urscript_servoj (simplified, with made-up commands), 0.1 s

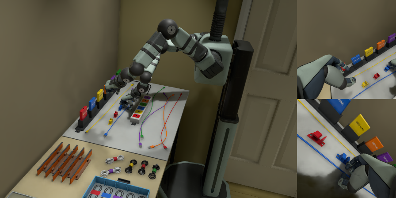R joints 86 -16 47 69 63 24 24, 507 20 -2, -1 1 -100, 93 -37 -1, 6, tips 14 26 90, 15 53 91, 5 36 63, -8 34 56. L joints 132 13 -26 100 -50 -3 -6, 541 253 222, -7 -45 -89, -99 12 1, 13, tips 12 -21 104, 13 -58 105, 5 -36 63, -9 -34 56. Torso joints 770. Base. Camera 252 1654 945, 7 -88 -46, -99 -12 10
right: servoj([1.4980, -0.2842, 0.8235, 1.1983, 1.1004, 0.4168, 0.4184])
right: rq_move(237)
right: set_thumb([0.014, 0.026, 0.090])
right: set_index([0.015, 0.053, 0.091])
right: set_middle([0.005, 0.036, 0.063])
right: set_ring([-0.008, 0.034, 0.056])
left: servoj([2.3096, 0.2208, -0.4568, 1.7442, -0.8659, -0.0601, -0.1049])
left: rq_move(213)
left: set_thumb([0.012, -0.021, 0.104])
left: set_index([0.013, -0.058, 0.105])
left: set_middle([0.005, -0.036, 0.063])
left: set_ring([-0.009, -0.034, 0.056])
set_torso([0.770])
set_base([0.000, 0.000, 0.0000])

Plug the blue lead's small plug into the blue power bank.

right: servoj([1.4902, -0.2847, 0.8185, 1.1915, 1.0939, 0.4188, 0.4144])
right: set_index([0.015, 0.053, 0.092])
left: servoj([2.3070, 0.2213, -0.4549, 1.7397, -0.8651, -0.0611, -0.1027])
left: rq_move(214)
left: set_thumb([0.012, -0.021, 0.105])
left: set_index([0.012, -0.058, 0.105])
set_base([0.000, 0.000, 0.0001])
